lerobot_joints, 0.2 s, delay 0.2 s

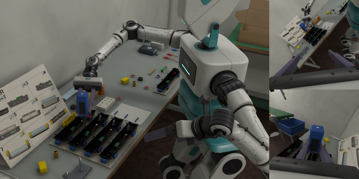R joints 95 36 -112 81 -13 30 -81, 597 -8 163, 25 86 -44, 96 -28 -1, 42. L joints -21 68 62 112 119 -97 117, 349 381 288, 41 -62 -67, -91 -24 -34, 128. Torso joints 326. Base. Camera 641 1219 1009, -18 -84 -52, -98 20 3
{"right_j1.pos": 95.3, "right_j2.pos": 36.2, "right_j3.pos": -112.2, "right_j4.pos": 80.7, "right_j5.pos": -13.5, "right_j6.pos": 30.4, "right_j7.pos": -80.5, "right_grip.pos": 33, "left_j1.pos": -21.0, "left_j2.pos": 68.4, "left_j3.pos": 62.4, "left_j4.pos": 112.2, "left_j5.pos": 119.4, "left_j6.pos": -97.5, "left_j7.pos": 117.1, "left_grip.pos": 100, "t1.pos": 325.9, "forward.pos": 0.0, "left.pos": 0.0, "turn_left.pos": 0.0}

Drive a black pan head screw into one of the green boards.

{"right_j1.pos": 95.1, "right_j2.pos": 35.9, "right_j3.pos": -112.2, "right_j4.pos": 80.3, "right_j5.pos": -13.7, "right_j6.pos": 30.5, "right_j7.pos": -80.5, "right_grip.pos": 25, "left_j1.pos": -21.0, "left_j2.pos": 68.4, "left_j3.pos": 62.4, "left_j4.pos": 112.1, "left_j5.pos": 119.5, "left_j6.pos": -97.4, "left_j7.pos": 117.1, "left_grip.pos": 100, "t1.pos": 325.6, "forward.pos": -0.1, "left.pos": 0.1, "turn_left.pos": 0.0}
